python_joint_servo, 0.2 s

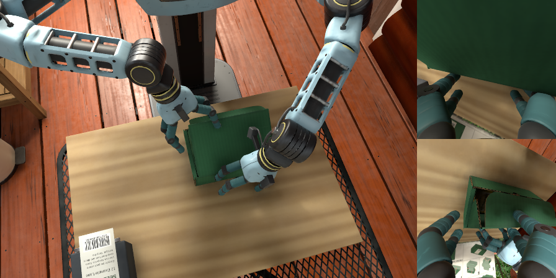R joints 106 51 -103 122 -93 60 148, 457 -84 876, 30 33 -90, -30 92 23, 88, tips 19 -52 131, 19 52 131, -19 49 132, -19 -52 131. L joints 95 13 -111 59 -57 59 125, 581 -5 792, 2 -41 -91, 3 91 -40, 88, tips 19 52 131, 19 -52 131, -19 -52 131, -19 52 131. Torso joints 565. Base. Camera 773 -133 1560, -39 10 -92, 24 97 0
right.servo_j([1.852, 0.883, -1.798, 2.134, -1.625, 1.052, 2.587])
right.gripper.move(0.088)
right.move_thumb(0.019, -0.052, 0.131)
right.move_index(0.019, 0.052, 0.131)
right.move_middle(-0.019, 0.049, 0.132)
right.move_ring(-0.019, -0.052, 0.131)
left.servo_j([1.652, 0.222, -1.942, 1.038, -0.986, 1.021, 2.182])
left.gripper.move(0.088)
left.move_thumb(0.019, 0.052, 0.131)
left.move_index(0.019, -0.052, 0.131)
left.move_middle(-0.019, -0.052, 0.131)
left.move_ring(-0.019, 0.052, 0.131)
torso.move(0.565)
base.move(0.000, 0.000, 0.000)

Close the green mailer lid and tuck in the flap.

right.servo_j([1.804, 0.960, -1.851, 2.292, -2.020, 0.939, 2.827])
right.gripper.move(0.085)
right.move_thumb(0.019, -0.053, 0.131)
right.move_index(0.019, 0.049, 0.131)
right.move_middle(-0.019, 0.051, 0.131)
left.servo_j([1.651, 0.219, -1.942, 1.036, -0.986, 1.022, 2.183])
left.move_thumb(0.019, 0.053, 0.131)
left.move_ring(-0.019, 0.053, 0.131)
